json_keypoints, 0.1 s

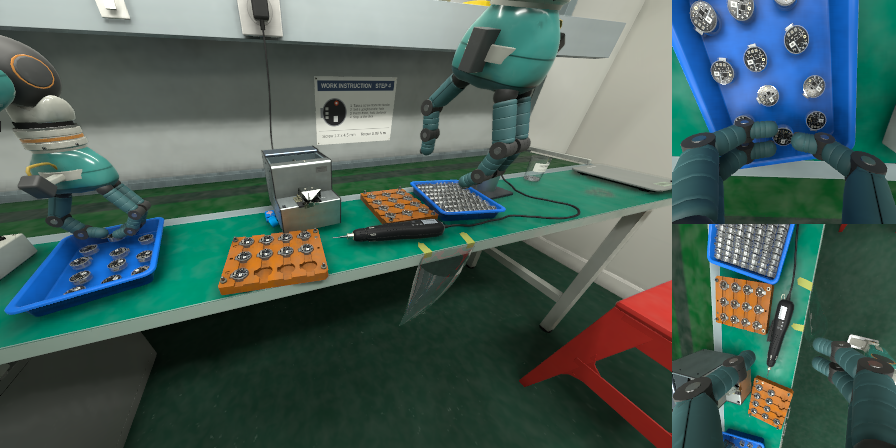R 416 -268 157, 27 -3 -96, -95 -18 -26, 63, tips 0 -41 146, 12 39 147, -12 39 146. L 602 233 19, -1 -1 -100, 3 100 -1, 13, tips 0 16 129, 12 -14 130, -12 -15 131. Base. Head -18 31. Camera 179 -28 238, 81 -27 -52, -31 -95 0
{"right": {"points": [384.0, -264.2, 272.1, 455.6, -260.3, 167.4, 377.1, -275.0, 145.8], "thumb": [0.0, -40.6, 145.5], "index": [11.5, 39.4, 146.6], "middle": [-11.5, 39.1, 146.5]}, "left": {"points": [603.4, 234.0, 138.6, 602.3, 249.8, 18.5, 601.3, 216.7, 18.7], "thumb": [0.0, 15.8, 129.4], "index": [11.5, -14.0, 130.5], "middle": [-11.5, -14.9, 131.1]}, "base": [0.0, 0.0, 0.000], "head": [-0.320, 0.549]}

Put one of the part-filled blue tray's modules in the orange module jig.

{"right": {"points": [383.9, -264.3, 272.1, 455.7, -260.3, 167.5, 376.9, -275.1, 145.8], "thumb": [0.0, -40.4, 145.5], "index": [11.5, 39.8, 146.6], "middle": [-11.5, 39.3, 146.5]}, "left": {"points": [600.7, 232.2, 161.0, 600.9, 240.9, 40.9, 599.9, 221.0, 41.1], "thumb": [0.0, 12.8, 127.7], "index": [11.5, -11.8, 129.6], "middle": [-11.5, -12.4, 129.6]}, "head": [-0.317, 0.549]}
